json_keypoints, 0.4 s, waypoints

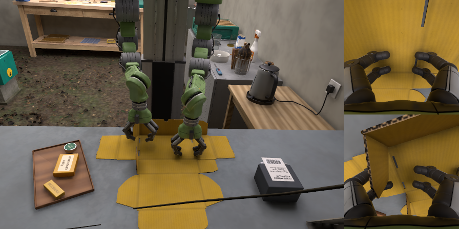R 536 -115 27, 11 4 -99, 23 97 7, 52, tips 18 -37 132, 18 31 130, -18 31 130, -18 -27 129. L 595 80 2, 7 -1 -100, 1 100 -1, 47, tips 18 33 130, 18 -30 130, -18 -31 131, -18 31 131. Base. Camera 1347 -78 674, -84 9 -54, 7 100 6
{"right": {"points": [521.9, -119.5, 146.0, 527.6, -149.5, 24.6, 543.8, -79.7, 29.3], "thumb": [17.9, -36.8, 131.6], "index": [18.4, 31.1, 130.0], "middle": [-18.4, 31.1, 130.3], "ring": [-18.4, -27.1, 129.3]}, "left": {"points": [587.1, 80.4, 121.3, 595.4, 113.2, 1.4, 595.0, 46.3, 1.7], "thumb": [18.5, 32.5, 130.4], "index": [18.4, -30.4, 130.2], "middle": [-18.4, -31.1, 130.6], "ring": [-18.4, 31.1, 130.6]}, "base": [0.0, 0.0, 0.000]}

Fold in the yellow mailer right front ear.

{"right": {"points": [521.7, -77.1, 144.7, 523.8, -99.4, 22.9, 526.0, -38.6, 27.1], "thumb": [19.1, -25.1, 129.1], "index": [18.4, 31.3, 130.1], "middle": [-18.4, 31.4, 130.4], "ring": [-18.4, -35.0, 131.5]}, "left": {"points": [582.7, 81.8, 99.9, 591.2, 125.5, -19.8, 591.3, 37.9, -19.8], "thumb": [17.5, 37.3, 135.4], "index": [18.4, -45.4, 138.1], "middle": [-18.4, -31.4, 130.9], "ring": [-18.4, 31.2, 130.7]}, "base": [-0.1, 0.1, 0.000]}
